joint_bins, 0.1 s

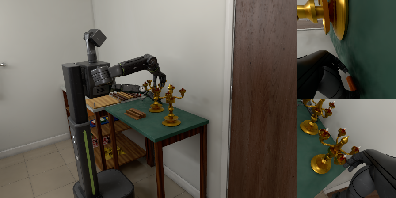R joints 72 125 -59 122 120 -63 -21, 304 -454 332, 0 0 -100, 94 34 0, 55, tips 13 5 105, 20 73 106, 5 73 105, -8 34 55, -17 33 50. L joints 45 22 -56 62 81 -29 -101, 664 74 14, 74 -4 -67, 5 100 0, 29, tips 13 -10 105, 12 -67 106, 6 -37 60, -8 -34 53, -18 -33 48. Torso joints 741. Base. Camera -509 -1653 695, 50 82 -29, 84 -54 -6

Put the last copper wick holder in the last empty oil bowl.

128 128 128 128 128 128 128 174 128 128 128 128 128 128 128 128 128 128 128 128 128 128 128 128 128 128 128 128 128 128 46 128 128 128 128 128 128 128 128 128 128 128 128 128 128 128 128 128 128 128
